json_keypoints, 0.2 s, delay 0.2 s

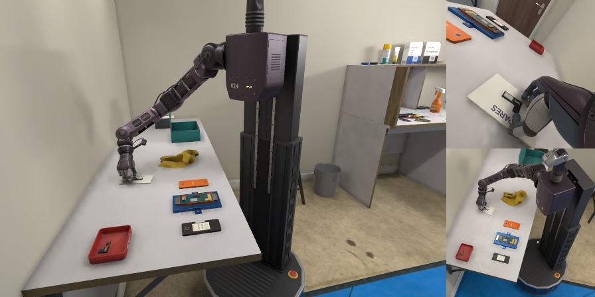R 360 -400 767, -11 11 -99, 71 70 0, 19, tips 14 17 90, 14 62 92, 5 36 62, -8 34 56, -18 33 50. Base. Camera 858 509 1257, -73 -59 -34, -63 78 -1
{"arm": {"points": [372.5, -413.2, 885.2, 345.8, -413.7, 766.6, 373.6, -386.2, 766.7], "thumb": [14.1, 17.2, 90.3], "index": [13.8, 61.7, 91.7], "middle": [4.7, 36.2, 62.3], "ring": [-8.4, 33.9, 56.0], "little": [-18.2, 32.8, 50.5]}, "base": [0.0, 0.0, 0.000]}

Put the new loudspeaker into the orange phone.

{"arm": {"points": [372.1, -412.9, 884.4, 347.9, -411.0, 765.9, 370.7, -388.6, 765.9], "thumb": [14.1, 22.2, 90.3], "index": [13.8, 56.7, 91.7], "middle": [4.7, 36.2, 62.4], "ring": [-8.4, 33.9, 56.1], "little": [-18.0, 32.8, 50.5]}, "base": [-0.2, 0.1, 0.000]}
